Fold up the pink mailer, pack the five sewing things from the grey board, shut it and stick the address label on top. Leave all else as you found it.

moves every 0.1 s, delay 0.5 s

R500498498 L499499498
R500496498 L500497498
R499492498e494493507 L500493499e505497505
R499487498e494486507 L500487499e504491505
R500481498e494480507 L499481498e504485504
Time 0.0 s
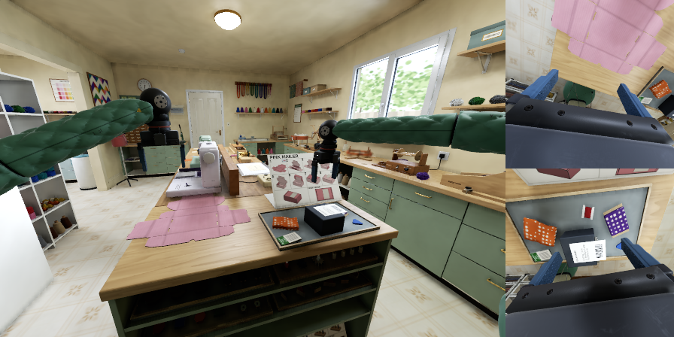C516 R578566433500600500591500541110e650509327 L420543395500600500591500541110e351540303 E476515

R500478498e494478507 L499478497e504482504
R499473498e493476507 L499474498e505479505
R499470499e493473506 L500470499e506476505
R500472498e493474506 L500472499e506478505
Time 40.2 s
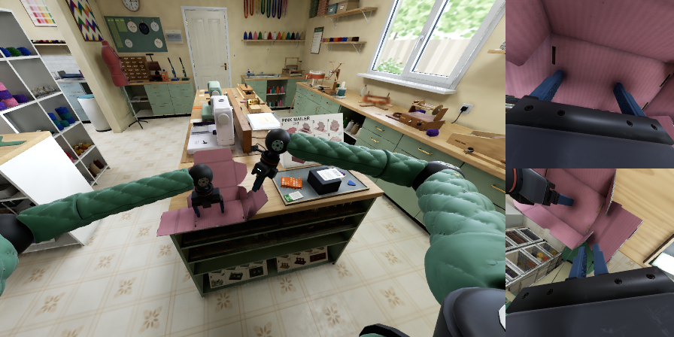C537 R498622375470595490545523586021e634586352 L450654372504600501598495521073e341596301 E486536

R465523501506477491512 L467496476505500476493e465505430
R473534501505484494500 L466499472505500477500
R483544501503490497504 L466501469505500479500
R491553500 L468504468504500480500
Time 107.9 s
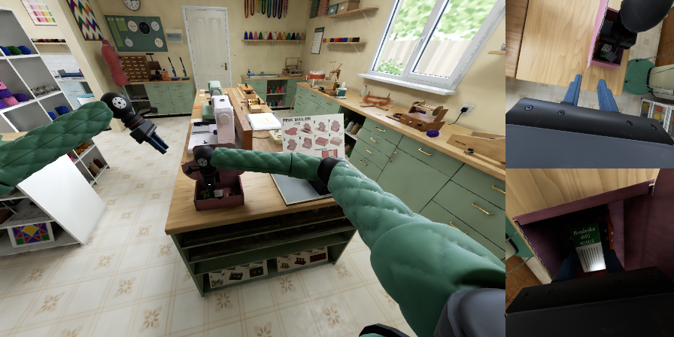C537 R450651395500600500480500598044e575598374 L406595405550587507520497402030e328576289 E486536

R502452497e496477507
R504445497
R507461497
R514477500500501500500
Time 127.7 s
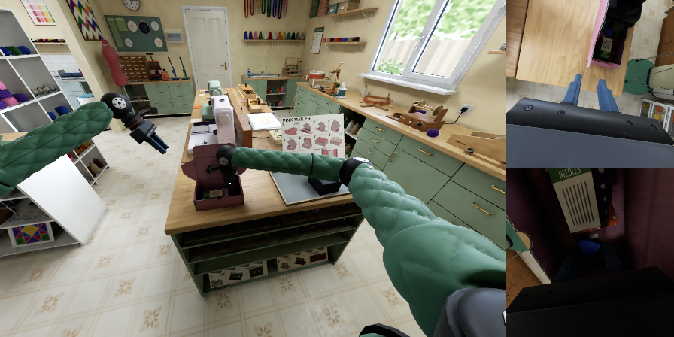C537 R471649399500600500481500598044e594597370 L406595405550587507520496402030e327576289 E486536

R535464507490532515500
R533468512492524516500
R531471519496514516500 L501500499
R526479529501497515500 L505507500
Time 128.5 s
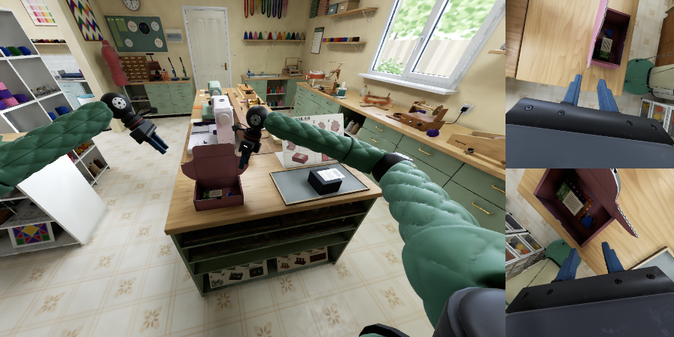C537 R490609404466594492533520592044e621588360 L405595405550587507520497402030e327576289 E486536

R496506515508480506500 L511517500
R496505507505488503500 L506509499
L502503498
hold
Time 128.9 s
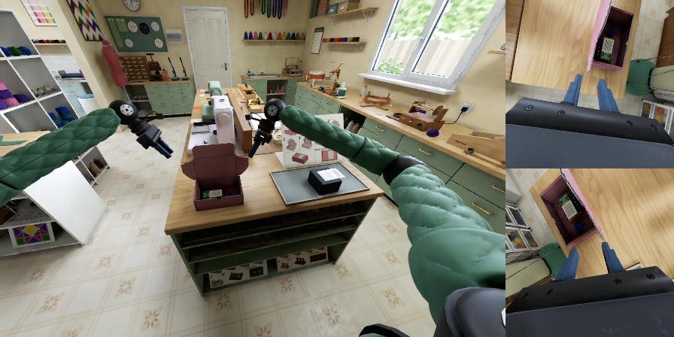C537 R495606417455589490505513599044e625588358 L409602406550587507519496402030e328578290 E486536

hold
hold
hold
hold
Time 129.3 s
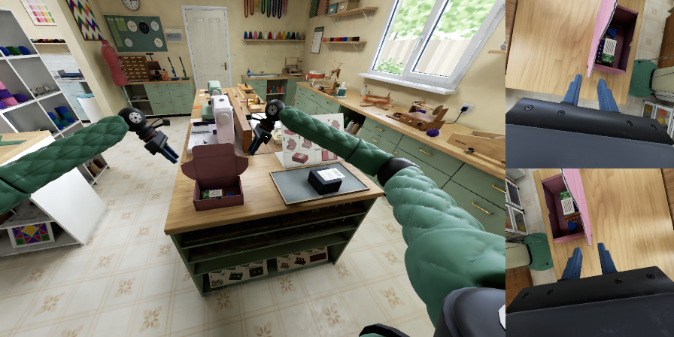C537 R494608423452587487480504598030e622591359 L413608407549587507519496402030e329581291 E486536

L500498499
hold
L501497499
L501498500
R501498499
L500499499
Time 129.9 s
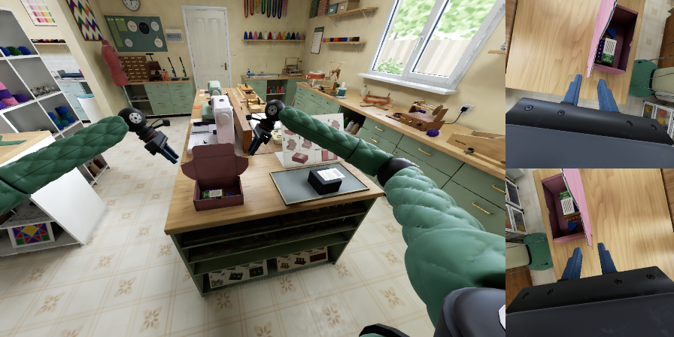C537 R494608423452587487480503598030e622591359 L413608407549587507520496402030e329581291 E486536

hold
R497503497501500500500 L503503499501500500500
R493513494503501501500 L509512499503501500500
R489520494 L513520500503501500500
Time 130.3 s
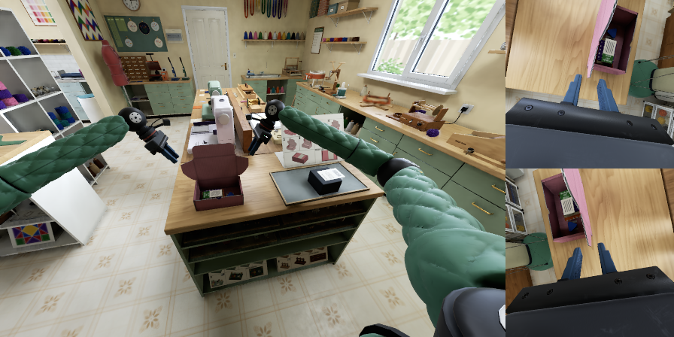C537 R495608423452587487480503598030e622591359 L413608407549587507520497402030e329581291 E486536

R488521495 L513522501
R489518497501500500488 L511518501501500500488
R492512497 L508512500
R496504498500500500470 L504504500500500500470
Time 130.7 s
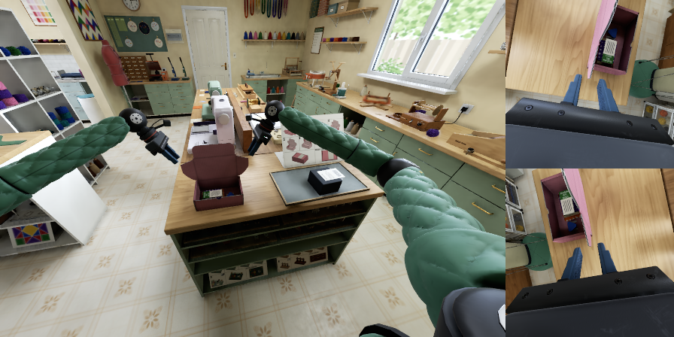C537 R493611422452587489481501598030e622593359 L415611407550586508519498402030e330582291 E486536

R499500498 L502500499500500500500
hold
hold
R500499497500506500500 L501499497500494500500
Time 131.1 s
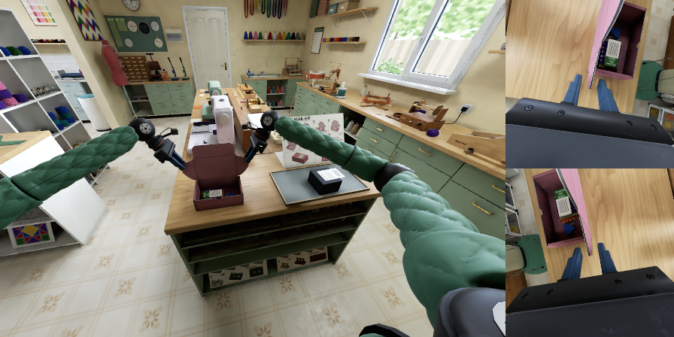C537 R489618421451587490481500598027e620596359 L419618408549586509519500402030e331586292 E486536

R500499493501517500500 L502499493500484500500e495499493
R500499489501524500500 L504499489500476500500
R499499488500526500500 L505499489500474500500
R498499489500527500500e505500497 L505499490500473500500
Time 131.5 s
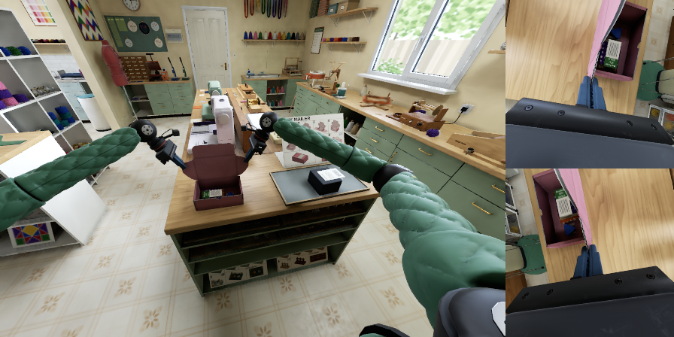C537 R489619421451587490481501598002e620597359 L419619408549586509519500402002e331587292 E486536

R497499489500527500500 L506499491500473500500
R496499489501527500500 L507499491500474500500
R495499489501527500500 L508499491500474500500
R495500489501526500500 L509499492501473500500
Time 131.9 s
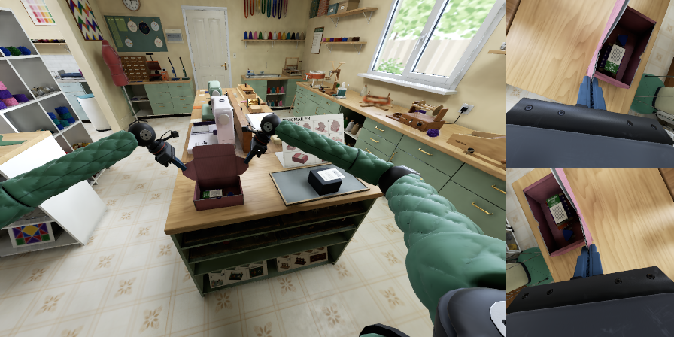C537 R489619418450587503506500600002e624597356 L420619405546586521543500410002e328586288 E486536

R494500490501526501500 L510499493502473500500e505502508
R493500490502526501500 L510500493502474499500
R493500490503526501500 L510500493503474499500
R492501490504526502500 L511500493504475499500
